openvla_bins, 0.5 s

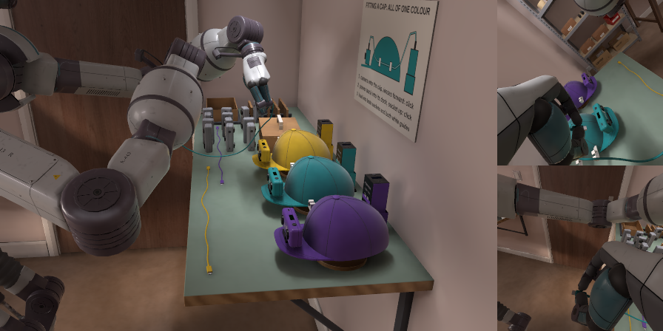R -286 -117 1156, -47 83 30, -10 -39 92, 0, tips 24 44 133, 27 70 136, 9 56 79. L 42 -146 1193, 25 91 34, -14 -31 94, 0, tips 24 -44 134, 27 -70 136, 9 -55 79. Base. Camera 573, 0 -92 -39

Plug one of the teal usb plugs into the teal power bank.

148 140 147 128 129 124 1 128 128 128 128 128 128 128 128 128 216 128 134 133 155 64 1 128 128 128 128 128 128 128 128 128 128 128 128
